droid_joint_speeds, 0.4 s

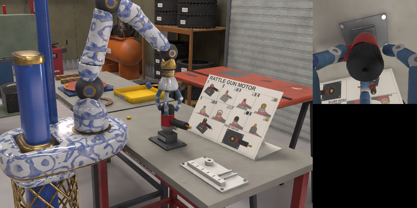R joints 22 8 12 127 -3 45 -57, 391 -67 161, -1 0 -100, 66 75 -1, 65, tips 0 -41 146, 35 21 147, -35 20 146. Torso joints 587. Base. Camera -423 -1263 637, 51 81 -30, 85 -53 0

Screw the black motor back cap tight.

[0.18, 0.02, 0.20, -0.01, -0.06, 0.00, -1.99, 0.54, 0.000, 0.000, 0.000, 0.000, 0.000, 0.000, 0.000, 0.000, 0.000, 0.000, 0.000, 0.000, 0.000]
